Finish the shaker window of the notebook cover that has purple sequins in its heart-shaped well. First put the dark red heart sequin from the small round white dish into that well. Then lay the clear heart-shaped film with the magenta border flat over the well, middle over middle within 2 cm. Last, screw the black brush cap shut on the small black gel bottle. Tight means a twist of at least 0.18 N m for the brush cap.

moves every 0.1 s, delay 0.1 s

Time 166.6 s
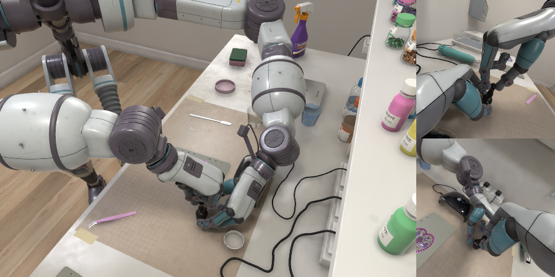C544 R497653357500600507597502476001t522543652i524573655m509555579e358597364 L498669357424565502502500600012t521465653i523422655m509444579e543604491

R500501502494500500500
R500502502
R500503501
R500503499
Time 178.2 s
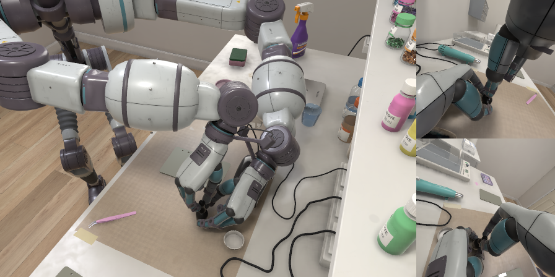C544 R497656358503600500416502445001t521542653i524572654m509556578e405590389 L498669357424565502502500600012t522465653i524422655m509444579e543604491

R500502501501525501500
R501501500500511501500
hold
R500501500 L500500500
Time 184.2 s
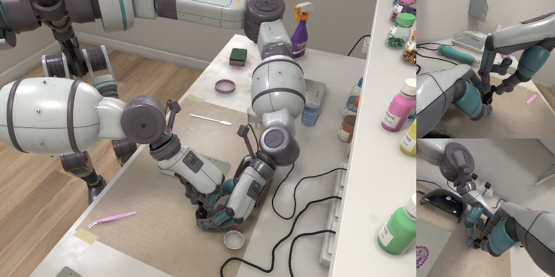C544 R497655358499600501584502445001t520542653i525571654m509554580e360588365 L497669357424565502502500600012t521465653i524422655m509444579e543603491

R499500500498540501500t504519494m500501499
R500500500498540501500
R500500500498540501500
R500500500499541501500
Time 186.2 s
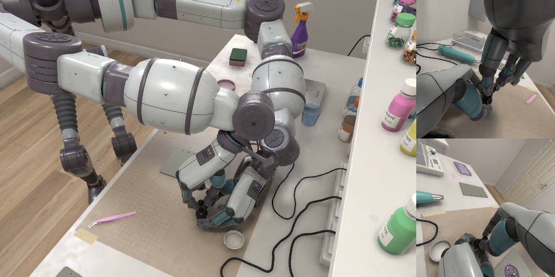C544 R497656359499600501404499473001t522542653i524572655m509556579e418590401 L498669358424565502502500600012t521465653i524422655m509444579e543603491

Rt500499500i499500500
Ri499501500
Rt500499500
Ri500501500
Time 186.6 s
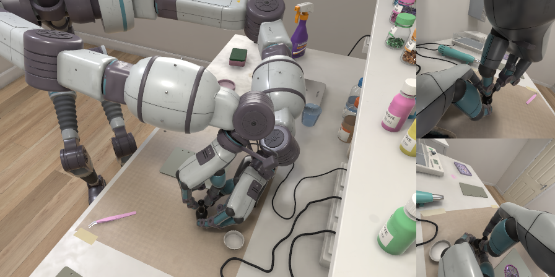C544 R497656359499600501404499472004t522540653i524574655m509556579e418588402 L498669358424565502502500600012t521465653i524422655m509444579e543603491

Rt500498500i500502500
Rt500495500i499507500m500500502
Rt499494500m500501505
Rt499496500m500499508
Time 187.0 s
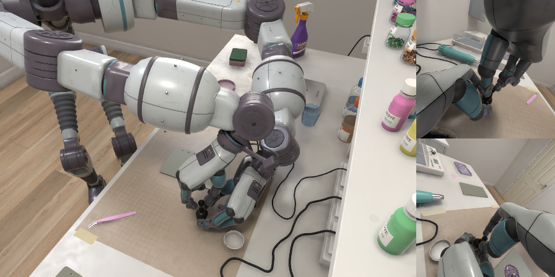C544 R497656359499600501404499472009t522537653i524578655m509556580e418588402 L498669357424565502502500600012t521465653i524422655m509444579e543603491

Rt500500501m500499505
Rt500501500m500499508
R500500500500499500500
R500501500500490500500m500499505e490500489
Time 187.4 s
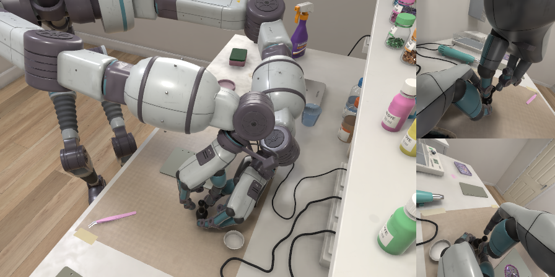C544 R497656359499600501404499472012t521535653i523581655m509554589e418588402 L498669357424565502502500600012t521465653i524422655m509444579e543603491

R500501500500479500500m500500502e479500478
R499500499500465500500m500500502e466500466
R499499499500454499500e458495460
R500499500501445499500e448498457
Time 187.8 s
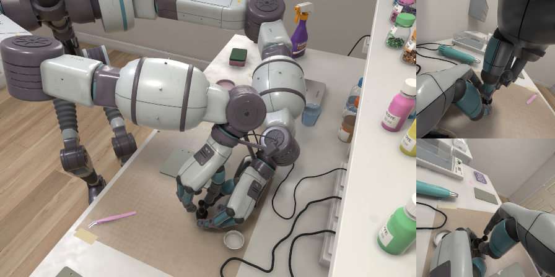C544 R497656359498600500420498440012t521535653i523581655m509554593e410588394 L498669357424565502502500600012t521465653i524422655m509444579e543603491

R500499500501440500500e442507457
R499501501501439500500e439517459
R499501500501439499500e435518462
R500500499501438499500
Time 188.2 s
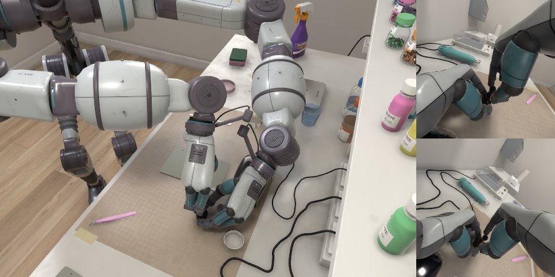C544 R497656359497600499490499400012t521535653i523581655m509554593e389590378 L498669357424565502502500600012t521465653i524422655m509444579e543604491

R500499499501438499500
R500499500502442499500
R499500500502448498500
R500501499502452498500e467506490
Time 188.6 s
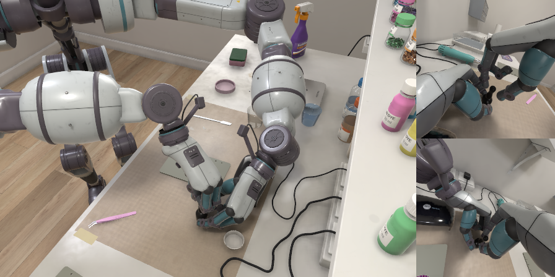C544 R497655359498600497567499426012t521535653i523581655m509554593e367592367 L498669358424565502502500600012t521465653i524422655m509444579e543604491

R500501499502457499500e478503494
R501500499502464499500e488493497
R501500499502478499500e494491499
hold
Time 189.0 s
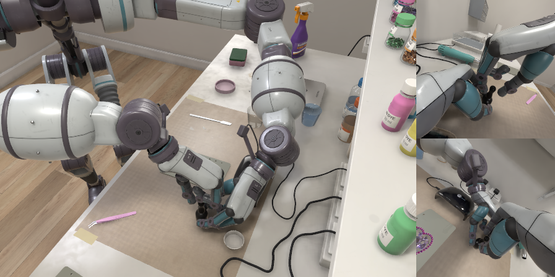C544 R497655359500600497596499473012t521535653i523581655m509554593e358592364 L497669357424565502502500600012t521465653i524422655m509444579e543603491

R500500499502499499500
hold
Rt500501500i500497500
Rt500504500i501494500
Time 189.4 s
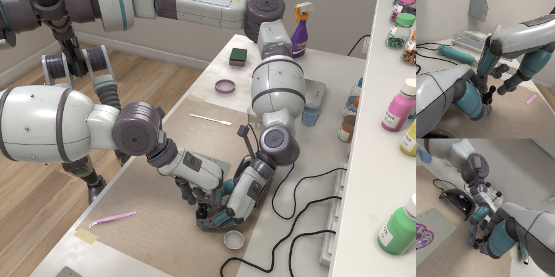C544 R497655358501600499597499476012t521535653i523581655m509554593e357591364 L498669357424565502502500600012t521465653i524422655m509444579e543603491

hold
Rt500504500i501494500
Rt500503500i501495500
Rt500503500i501494500
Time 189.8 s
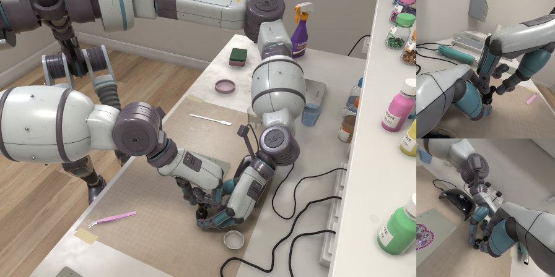C544 R497655358501600499597499476004t522540653i524574655m509554593e357591364 L498669357424565502502500600012t521465653i524422655m509444579e543603491

Rt500501500i500499499
Rt501510497i502488496m500500498
R500501500t502521493i504478491m500499496
Rt503529489i505470487
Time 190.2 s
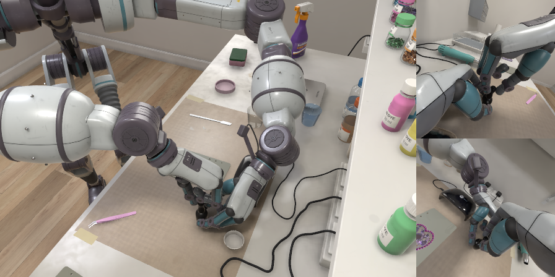C544 R497655358501600499597499476002t522541653i525572655m509554592e357591364 L498669357424565502502500600012t521465653i524422655m509444579e543603491

Rm500500496
Rm500500496
Rt503524491i502475489m500500496
Rt503517494i501482493m500500496
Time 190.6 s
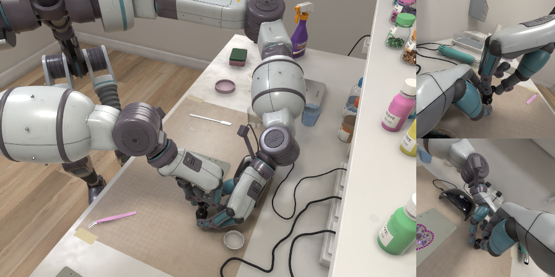C544 R497655358501600499597499476000t521543652i527570655m509554587e357591364 L498669357424565502502500600012t522465653i524422655m509444579e543603491

Rt503511497i497489496m500500496
Rt503501500i496501500m500500498
Rt501494502i500510503m500500504 Lt501474492
Rt500492502i502513504m500500506
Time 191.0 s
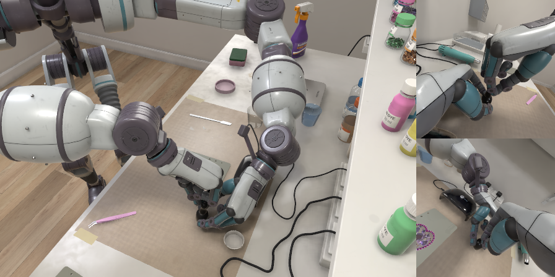C544 R497655359501600499597499476000t521550650i527559651m509554583e357591364 L498669357424565502502500600011t523464653i523421655m509444579e543603491

Rt501492502i500515504m500500506
Rt501493501i499513503
Rt500494501i499510502m500500502
Rt500495500i498510501
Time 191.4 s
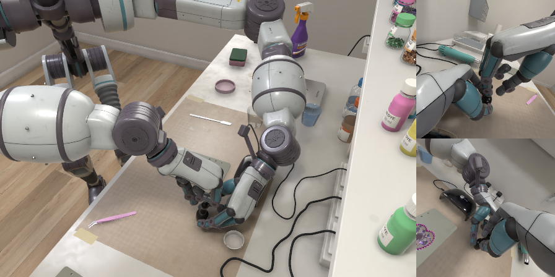C544 R497655359501600499597499476003t520540653i528572654m509554590e357591364 L498669357424565502502500600012t523465653i523422655m509444579e543603491

Rt501497500i497506500m500500502
Ri497504500
Rm500501502
Rt500499501i498500500
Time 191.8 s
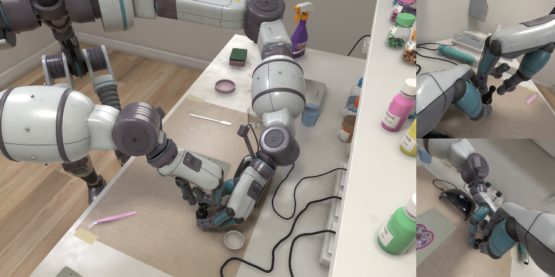C544 R497655358501600499597499476010t521536653i525580655m509554592e357591364 L498669357424565502502500600012t521465653i524422655m509444579e543603491

hold
Ri499500500
R500500498501500501500
R500500497
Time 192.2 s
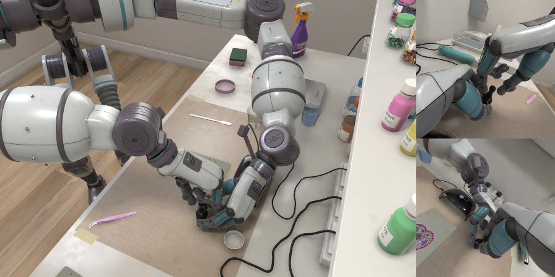C544 R497655358501600499597499476012t521535653i523580655m509555593e357591364 L498669357424565502502500600012t521465653i524422655m509444579e543603491

R500500496501500501500
R499500497
hold
R500500499
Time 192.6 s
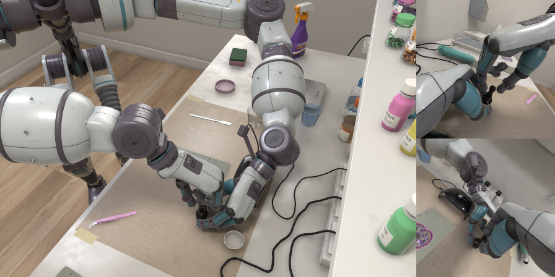C544 R497655357500600500597500476012t521535654i523580655m509555593e358591365 L498669357424565502502500600012t521465653i524422655m509444579e543603491

hold
hold
Rt500503500i500498500
Rt500506500i500495500
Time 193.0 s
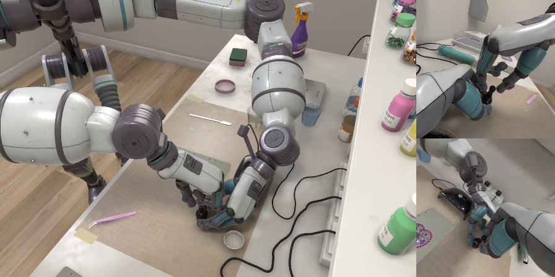C544 R497655357500600500597500476012t521535654i523580655m509555593e358591365 L498669357424565502502500600012t521465653i524422655m509444579e543603491

hold
Rt500506500i500495500
Rt500505500i500495500
Rt500503500i500495500
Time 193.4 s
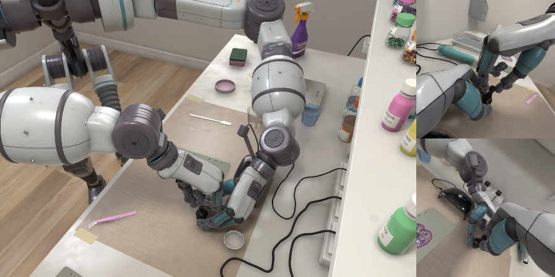C544 R497655357500600500597500476003t521541654i524575655m509555593e358591365 L498669357424565502502500600012t521465653i524422655m509444579e543603491

Rt501506498i501494498
Rt502516494i503485494m500500497
Rt503526490i504477490m500499496
Rt503527490i504475490
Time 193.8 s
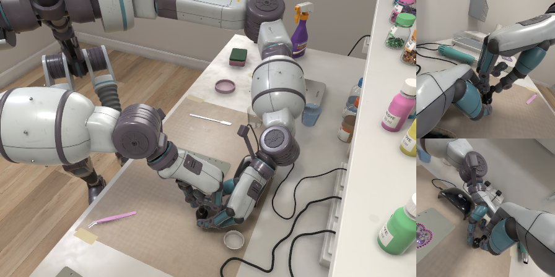C544 R497655357500600500597500476000t521543653i524573655m509555591e358591365 L498669357424565502502500600012t521465653i524422655m509444579e543603491

Rm500500496
R500499499m500500496
Rm500500496
R501500499i505475490m500500496
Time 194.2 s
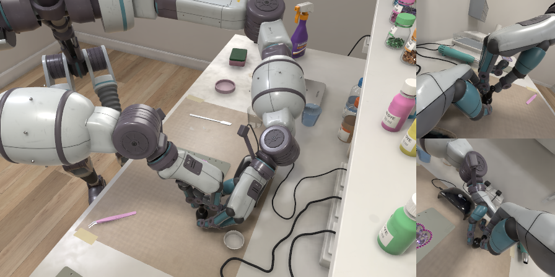C544 R497655357500600500597500476000t521544653i524573655m509554586e358591365 L498669357424565502502500600012t521465653i524422655m509444579e543603491

hold
Rt503519493i503482493m500500496
Rt504511497i499489496m500500496
Rt506510497i498490496
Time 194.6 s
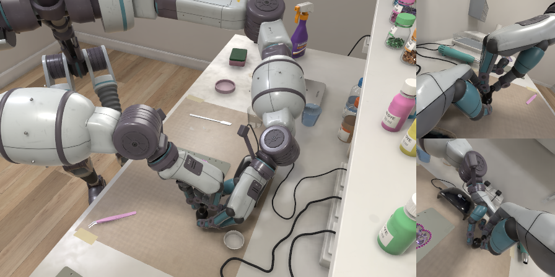C544 R497655357500600500597500476000t518545652i526572655m509554582e358591365 L498669357424565502502500600012t521465653i524422655m509444579e543603491

Rt507511497m500501498
hold
hold
hold
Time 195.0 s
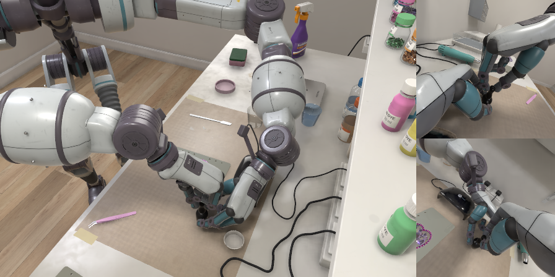C544 R497655357500600500597500476000t520543653i525573654m509555579e358591365 L498669357424565502502500600012t521465653i524422655m509444579e543603491

hold
hold
R500500500500502500500
R500500500500508500500t504511497i501491498
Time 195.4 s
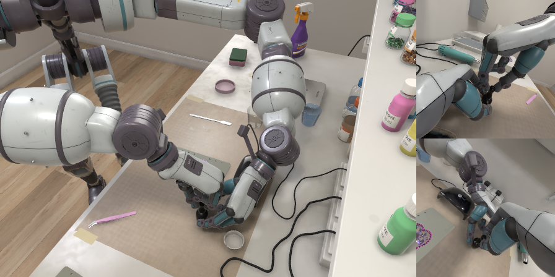C544 R497655357500600500597500476000t521543653i524573654m509555579e358591365 L498669357424565502502500600012t521465653i524422655m509444579e543603491

R500500500500515500500
R500500500500519500500
R500500500499520500500t504513496i501489496m500501500 Lt504473491i505529489
R499501500499520500500t504515495i502487495
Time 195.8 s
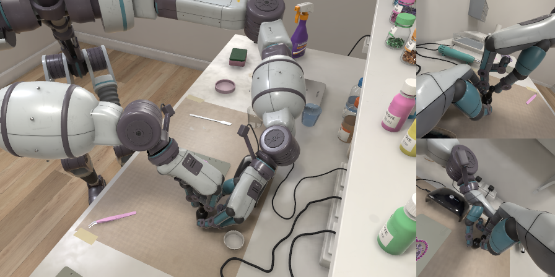C544 R497655357500600501590501456000t521543653i524573655m509555579e359588365 L498669357424565502502500600012t521465653i524422655m509444579e543603491

R500501500499520500500t505518494i503485494
R500500500499520500500t505520493i503483493
R500500500499519500500t505522493i503481493
R500500500500519500500t505523492i503480492
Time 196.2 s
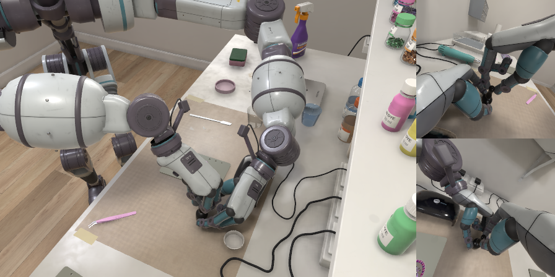C544 R497655357500600500574500433000t521544653i525572654m509556579e362586366 L498669357424565502502500600011t521465653i526422655m509444579e543603491

R500500500500520501500
R500501500499520501500t505522492
R500501500499520501500
R500500500499520500500
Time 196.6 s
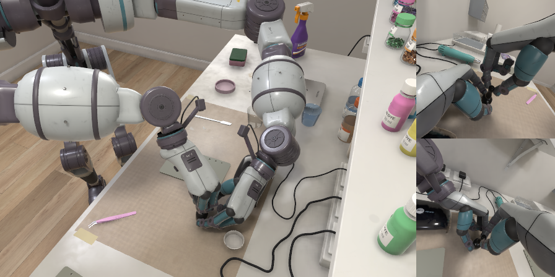C544 R497655357500600500553500415000t521544653i524572654m509556579e367584368 L498669357424565502502500600011t521464653i525422655m509444579e543603491

R500500500499519500500
R500501500499516501500 Lt505474492
R500501499500512501500
R501501500500506501500
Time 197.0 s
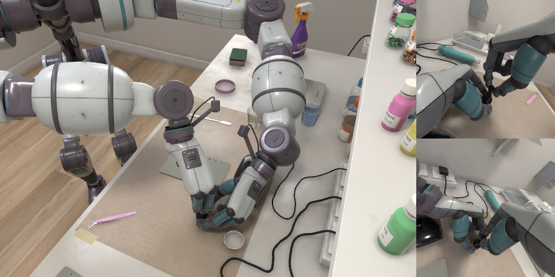C544 R497656357500600500531500405000t521544653i524572654m509556579e373584370 L498669357424565502502500600011t522464653i525422655m509444579e543603491

R500501499
hold
hold
R500501500500501500500
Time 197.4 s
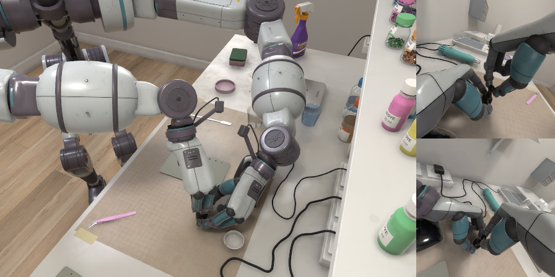C544 R497656357500600500528500404000t521544653i524572654m509556579e375583371 L498669357424565502502500600011t522464653i525421655m509444579e543603491

R500501500500508500500
R500501501500515500500
R500500501500519500500
R500501501499520501500
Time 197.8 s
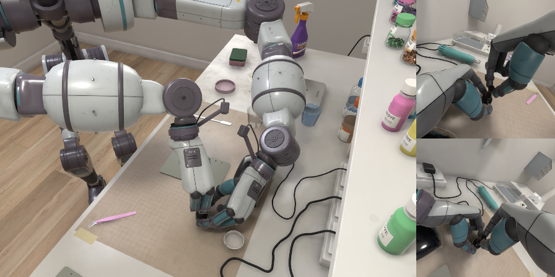C544 R497656357500600500514500401000t521545653i524572654m509556579e377584372 L498669357424565502502500600011t522464653i525422655m509444579e543603491

R500501501499520501500
R500501501500520501500
R500501501500520501500
R501501500500520501500
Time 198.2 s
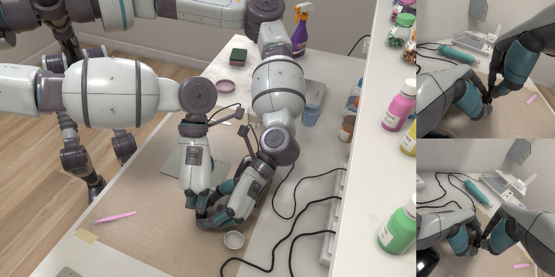C544 R496656358500600500486500401000t521544653i524572654m509556579e385585376 L498669357424565502502500600011t523464653i525421655m509444579e543603491

R501501500500519500500
R501501500499518500500
R500501500499512501500
R500500500500505501500
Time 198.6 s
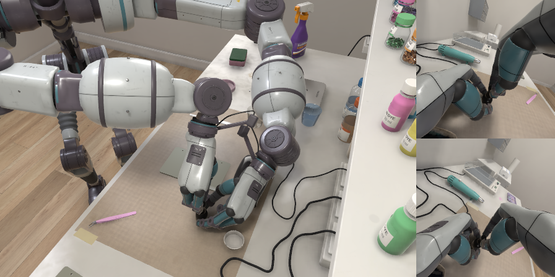C544 R497656358501600500461500408000t520545653i524572654m509556579e392587380 L498669357424565502502500600011t523464653i525422655m509444579e543603491

Rt508522492
hold
R500501500500502500500
R501501500500508500500
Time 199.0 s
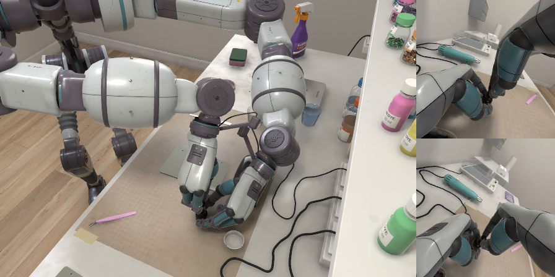C544 R496656358500600500460500408000t520545653i524572654m509556579e393587381 L498669357424565502502500600011t523464653i525421655m509444579e543603491

R501501500500515500500
R500501501500519500500
R500501501499520501500
R500501500500520501500
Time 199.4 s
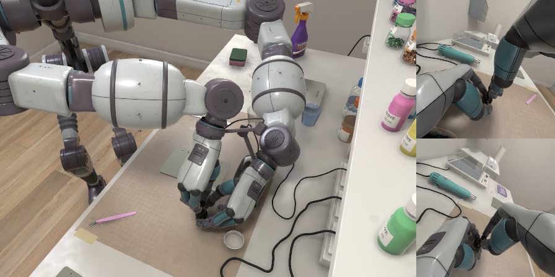C544 R496656358500600500442500419000t519545653i524572654m509556579e398589383 L498669357424565502502500600011t522464653i526421655m509444579e543603491

R501501501500519500500t511522492i503481493 Lt505474492
R500502500500514500500
R500502500
R500502499499502501500
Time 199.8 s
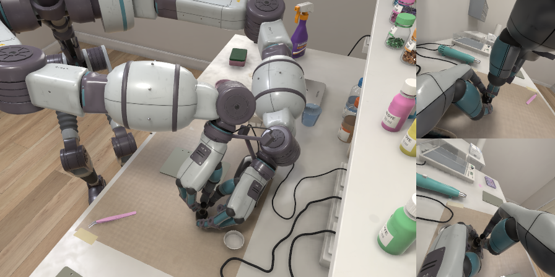C544 R496656359500600501425501434000t522547652i524570654m509556579e404591388 L498669357424565502502500600011t524464653i525421655m509444579e543603491

hold
hold
R500500500500500500500
hold
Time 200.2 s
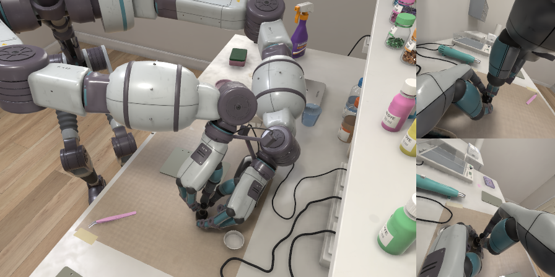C544 R496656359500600500425500434000t524551651i525566653m509556579e405592389 L498669357424565502502500600011t526463653i525420656m509444579e543603491

Rt500516494i503485494
Lt499476492
Rt499515494
Rt499510496i501490496m500499501
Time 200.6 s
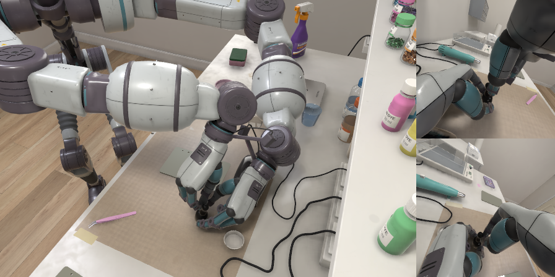C544 R496656359500600500425500434000t524552651i526566653m509556579e405592389 L498669357424565502502499600011t527463653i525420656m509444579e543603491

Rt498497500i499502500m500499506
Rt498485502i498513502m499498512
Rt498483502i498516502m499499511
Rt499485502i498514502
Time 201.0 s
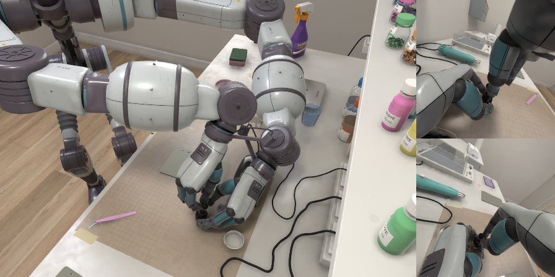C544 R496656359500600500425500434000t521544652i524573654m509554587e405591389 L498669357424565502502500600011t525464653i525421655m509444579e543603491

Rm500500503 Lt501475492i504531487
Rt500498500i499502500m500500502
R500500500
Rt501502500 Lt506475492i494530487
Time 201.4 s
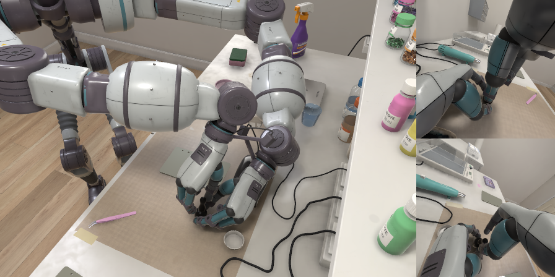C544 R496656359500600500425500434016t520532653i523583655m508554593e405591389 L498669357424565502502500600009t520463652i536424655m509444579e543603491

Rt501504500 Lt508475492i492530487
R500500499500497500500 Lt510475492
R500501499500494500500t502506499 Lt511475492i490530486
R500501498500489500500t502505499
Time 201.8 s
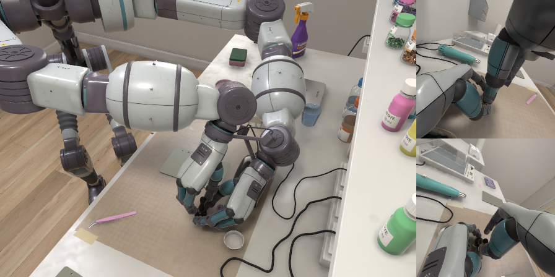C544 R497656359500600500427500432015t521533653i523583655m508554593e404591388 L498669357424565502502500600010t520464653i535423655m509444579e543603491

R500500499500485500500t501504499 Lt510473492i496531487
R500499499501482500500t500501500 Lt508472491i501529488
R500499500501482500500t499499500
R499500499500482500500
